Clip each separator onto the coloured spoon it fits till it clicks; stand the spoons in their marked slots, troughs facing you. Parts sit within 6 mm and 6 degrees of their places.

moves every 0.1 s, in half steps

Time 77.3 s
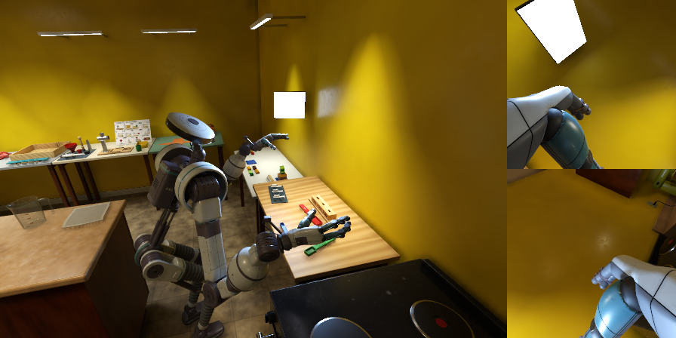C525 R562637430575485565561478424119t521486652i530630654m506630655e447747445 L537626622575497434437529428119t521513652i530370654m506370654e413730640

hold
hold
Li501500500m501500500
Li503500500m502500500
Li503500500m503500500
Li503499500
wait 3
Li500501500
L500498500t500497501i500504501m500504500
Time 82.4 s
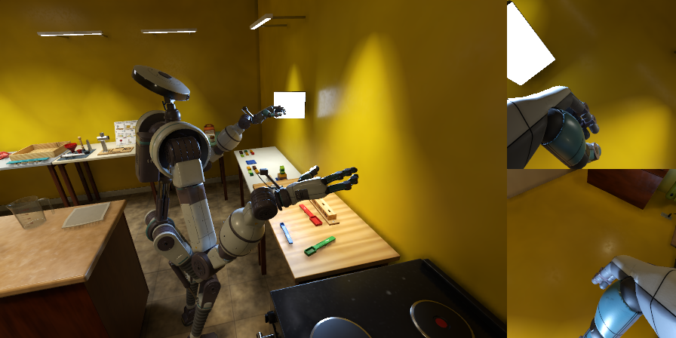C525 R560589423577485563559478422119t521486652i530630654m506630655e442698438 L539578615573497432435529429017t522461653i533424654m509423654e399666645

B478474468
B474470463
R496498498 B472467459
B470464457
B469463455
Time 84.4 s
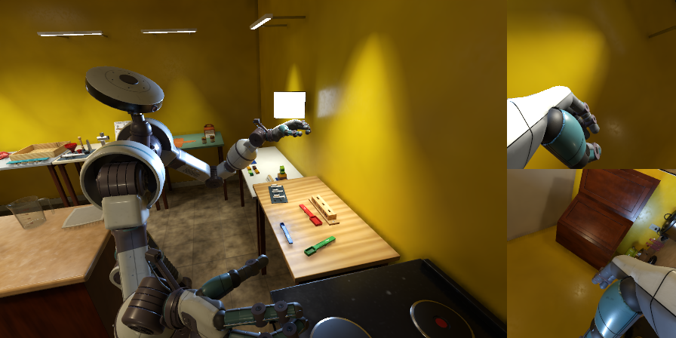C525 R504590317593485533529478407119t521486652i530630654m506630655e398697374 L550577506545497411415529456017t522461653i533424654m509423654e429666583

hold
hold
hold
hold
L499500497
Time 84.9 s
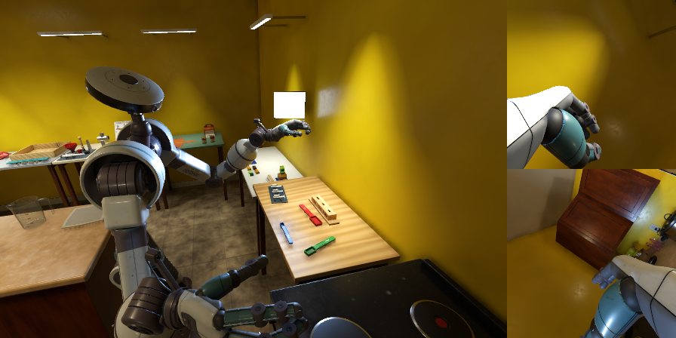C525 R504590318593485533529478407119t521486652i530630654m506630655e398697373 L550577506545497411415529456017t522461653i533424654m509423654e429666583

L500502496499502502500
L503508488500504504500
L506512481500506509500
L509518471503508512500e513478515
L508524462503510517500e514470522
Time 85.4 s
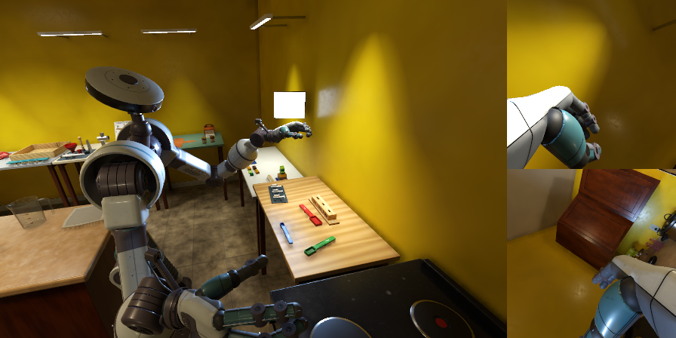C525 R504590318593485533529478407119t521486652i530630654m506630655e398698373 L551580502542500409412525459017t522461653i533424654m509423654e431664584

L508530458504512521500e515464524
L510540454504514526500e518462523
L510546452505514528500e520456529
L509558451508514532500e521450531
L507566455508512536500e522444534
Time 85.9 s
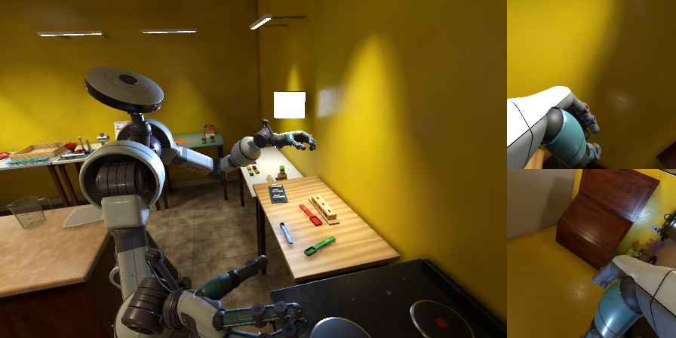C525 R504590318593485533529478407119t521486652i530630654m506630655e398697374 L553591490530511405405505470017t522461653i533424654m509423654e436654590

L504574462511512540500e521438538
L500584470511510544500e521432538
L497592481514508548500e518428539
L494598493515504550500e515424540
L491604509518500552500e513420539
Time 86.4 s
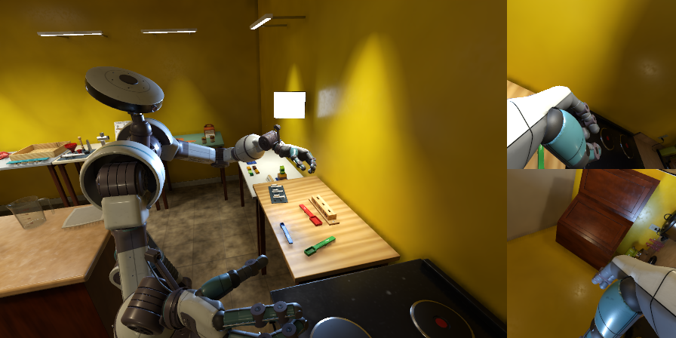C525 R504590317593485533529478407119t521486652i530630654m506630655e398698373 L552614483515528405407471477017t522461653i533424654m509423654e440638599

L488608523520496553500e510418537
L484610537522492554500e510418533
L482614547524488554500e511418529
L477616556527486552500e514420524
L477614562532482547500e514422517
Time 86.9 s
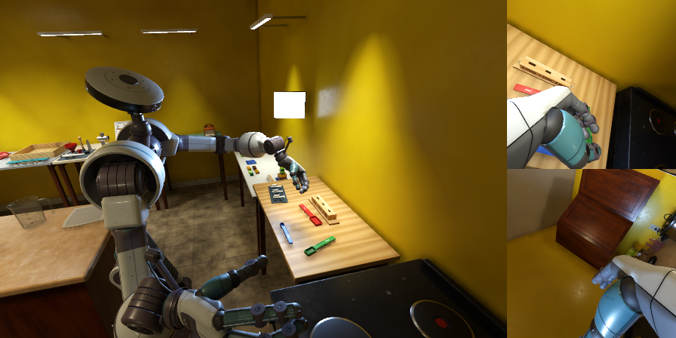C525 R504590318593485533529478407119t521486652i530630654m506630655e398698373 L547644492504549413432438462017t522461653i533424654m509423654e442619607

L475612570536480542500e517426510
L477604577540478538500e521430503
L475600585543478532500e521434498
L475590590544476528500e521436496
L474580598544476524500e520438494
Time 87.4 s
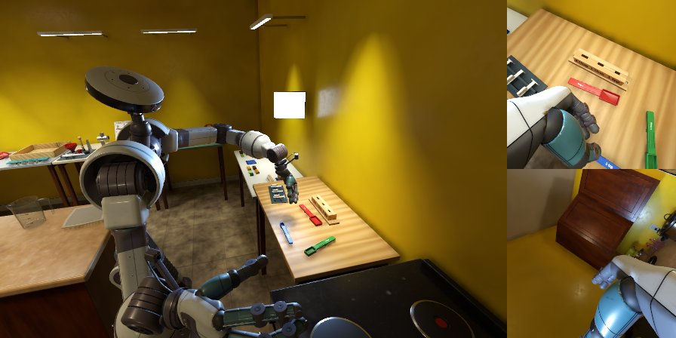C525 R504589318593485533529478407119t521486652i530630654m506630655e398697373 L540671514501575434463439430017t522461653i533424654m509423654e445602609

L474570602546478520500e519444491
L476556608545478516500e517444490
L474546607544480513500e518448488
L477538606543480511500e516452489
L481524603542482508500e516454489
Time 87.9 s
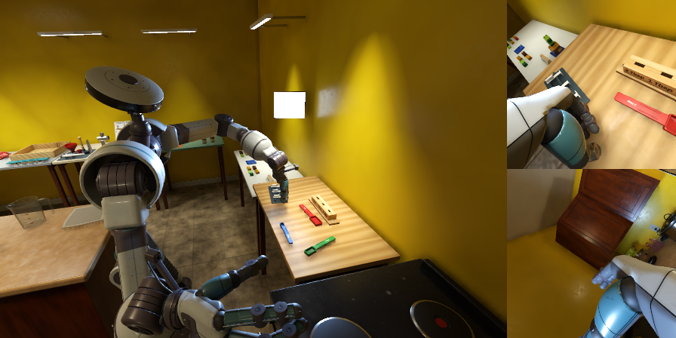C525 R504590318593485533529478407119t521486652i530630654m506630655e398697374 L534686542499594465486465407017t522461653i533424654m509423654e448589608

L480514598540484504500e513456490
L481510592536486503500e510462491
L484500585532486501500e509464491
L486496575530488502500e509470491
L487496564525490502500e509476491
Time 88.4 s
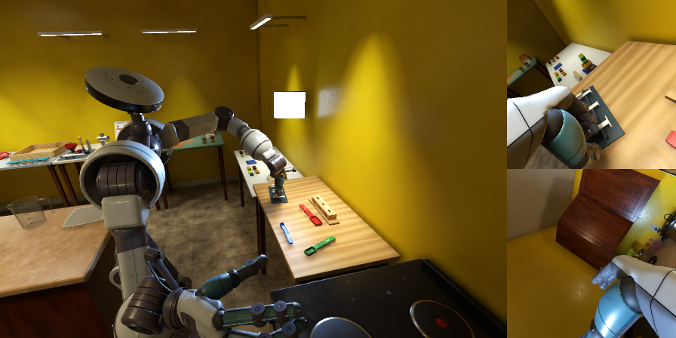C525 R504589318593485533529478407119t521486652i530630654m506630655e398698373 L529688568500600494500494400017t522461653i533424654m509423654e450579606

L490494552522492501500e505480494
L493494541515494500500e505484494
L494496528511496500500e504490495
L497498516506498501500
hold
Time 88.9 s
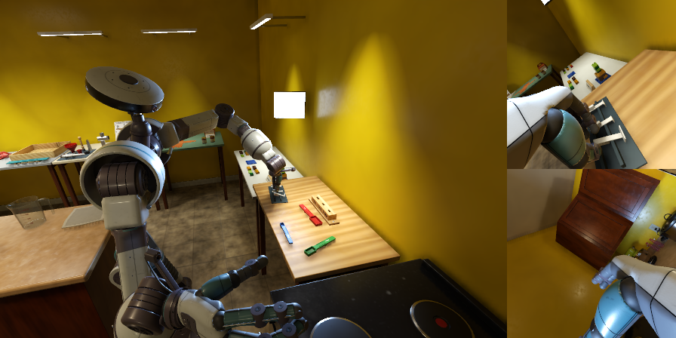C525 R504590318593485533529478407119t521486652i530630654m506630655e398698373 L527687578499600506505506400017t522461653i533424654m509423654e450575606

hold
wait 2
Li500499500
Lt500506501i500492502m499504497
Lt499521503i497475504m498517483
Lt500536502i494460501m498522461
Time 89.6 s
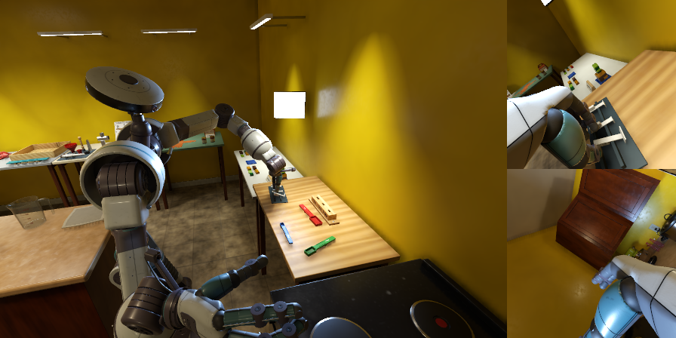C525 R504589318593485533529478407119t521486652i530630654m506630655e398698373 L527687578499600506505506400026t521468654i533413657m508430649e450575606

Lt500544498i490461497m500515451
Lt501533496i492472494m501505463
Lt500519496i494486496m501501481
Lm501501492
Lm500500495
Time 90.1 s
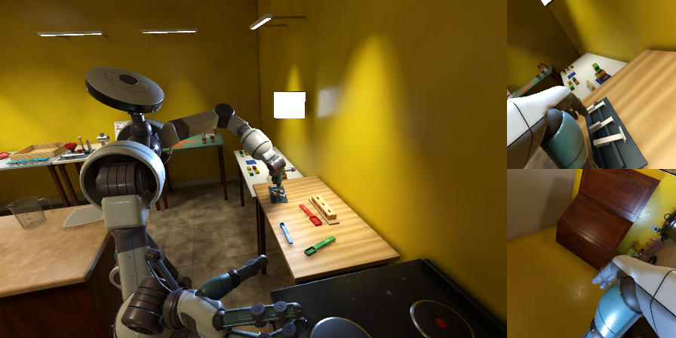C525 R504589318593485533529478407119t521486652i530630654m506630655e398698373 L527687578499600506505506400083t521512652i522371653m508446597e450575606

Lt500496501i499505501
L500496500502504501500t500490502i499511502
L503492499505510504500t500487502i500511502
L503492497506518511500t500493501i500508501
L506494496507524514500t500496500i500505500
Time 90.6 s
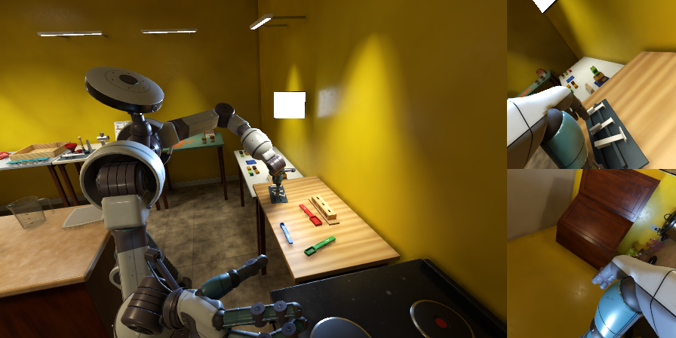C525 R504589318593485533529478407119t521486652i530630654m506630655e398698373 L527686578496600509498509400067t521502654i521382655m508446594e451574605

L507494494508530517500t500497500i500504500e509496491
L507496494510532517500i500503500e503508497
L506498496509532519500t500501500i500501500e503510497
L506502496509532519500t500493501i500508501m501500498
L507498494509534519500t500500499i500501500m500500499
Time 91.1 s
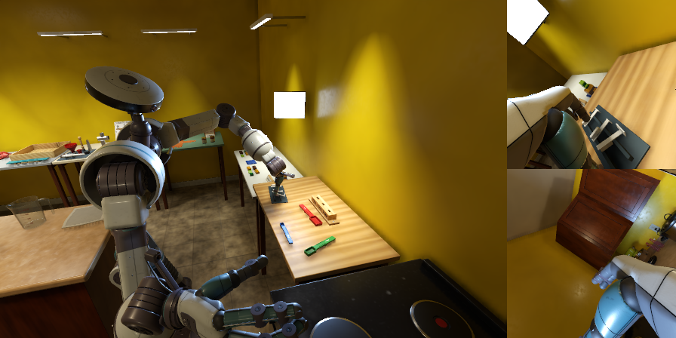C525 R504589318593485533529478407119t521486652i530630654m506630655e398697374 L528685577484597519470514406062t521499654i521388655m508446593e453574603

L505502494509534519500t500499500i500502500e507498494
L504502495510534517500t501492500i501508500m500500498e498512504
L503504497508532517500t500499500i500498500m500500501
L504500495508532517500
L505502494509534519500t500504499e500502500
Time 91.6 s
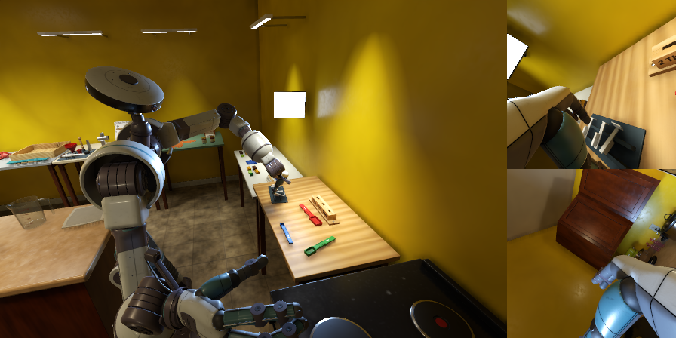C525 R504589318593485533529478407119t521486652i530630654m506630655e398697373 L529685577477592531444514418055t522494654i522391655m508446592e454574602

L505504494509534519500e495518506
L504506495509532519500t500501500e495516506
L503504497510532517500
L504506495510534517500
L504504495508534517500e500496500
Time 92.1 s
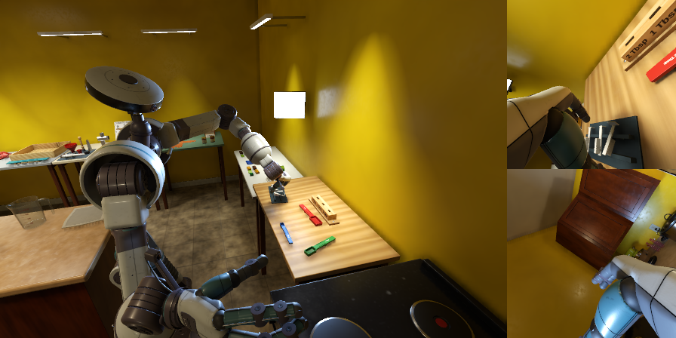C525 R504589318593485533529478407119t521486652i530630654m506630655e398697374 L530686576473584548419507442060t521497653i521387655m508446593e454576601

L502504495507532518500e491512509
L502506496509532519500
L503508499509534519500
L503508497507534518500
L502508496507532518500
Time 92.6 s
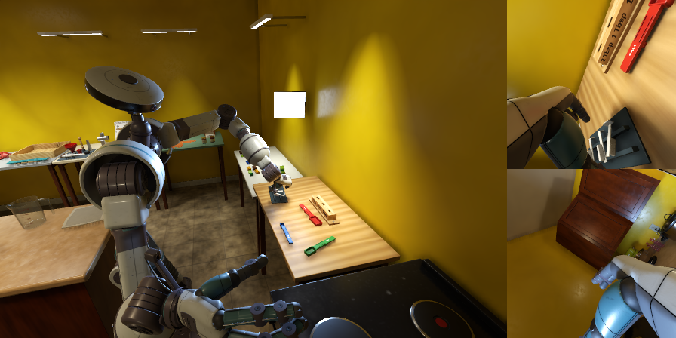C525 R504589318593485533529478407119t521486652i530630654m506630655e398697374 L531687576476575561405496468060t521497653i521387655m508446593e454576602

L502508496510532517500e495504506
L501510498510532517500e489520515
L500514500507532518500e487518514
L501514503508532517500e492502508
L501514503507526514500
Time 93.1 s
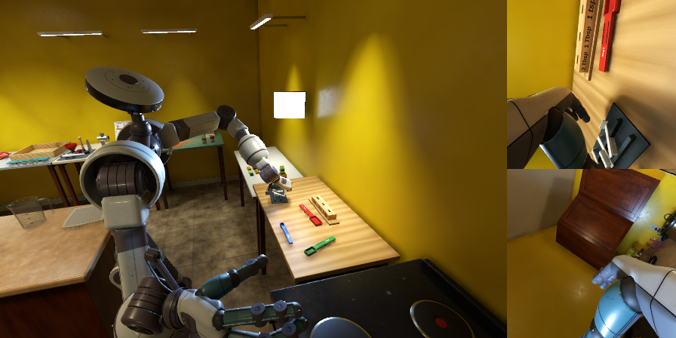C525 R504589318593485533529478407119t521486652i530630654m506630655e398697373 L532689576484567573402482495060t521497653i521387655m508446593e452577604

L498522504504518511500
L501512503502510505500
hold
hold
hold
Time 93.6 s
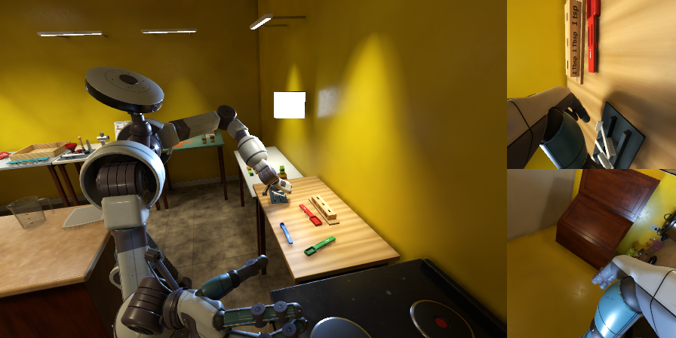C525 R504589318593485533529478407119t521486652i530630654m506630655e398697373 L532692576487564576403477503060t521497653i521387655m508446593e452578603

hold
L500506504t500498500
L500514509t500499500i500499500
L499520513t500496500i500503500m500500498e495520506
L500520511t500499500i500499500m500500499e491526509
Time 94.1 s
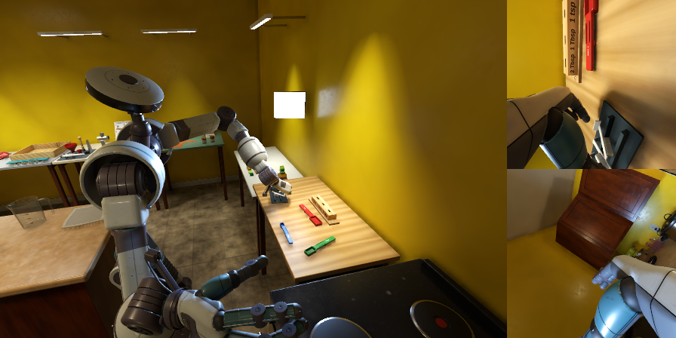C525 R504590317593485533529478407119t521486652i530630654m506630655e398698373 L532695578487564576403477503057t522495653i521388655m508446592e452579604

L500516509t500499500i500502500e489530510
L501512507t500497500i500502500e489526510
L499512506t500499500i500499500m500500501e492520508
L498514505500500500500i500501500
L498510505t500497500i500502500m501500500
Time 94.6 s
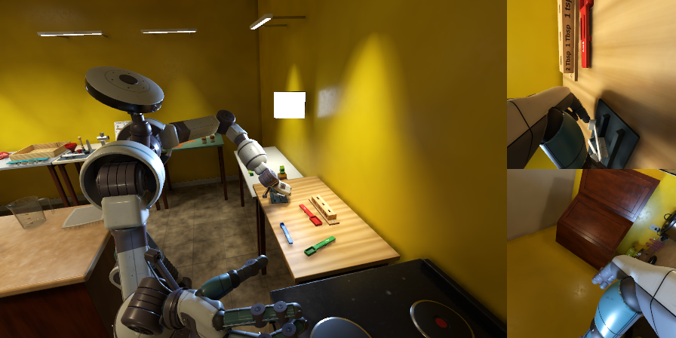C525 R504589318593485533529478407119t521486652i530630654m506630655e398698373 L532698580487564576403477503056t522493653i521389655m508446593e450585606

L498510505t500501500i500499500m501500500
L498508504
Li500500499m499500500
Lm499500500
Lt500499500i500499500
Lt500496500i500501500
Li500505500
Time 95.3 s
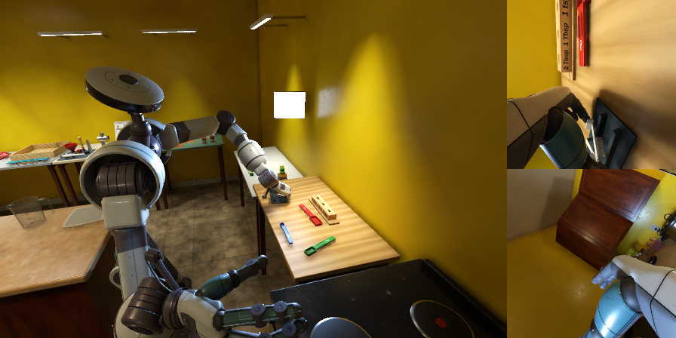C525 R504589317593485533529478407119t521486652i530630654m506630655e398697373 L531699580487564576403477503054t522492653i521390655m508446593e450586606

Lt500496500i500505500
Lt500496500i500506500
Lt500496500i500506500
hold
Lt500496500i500505500
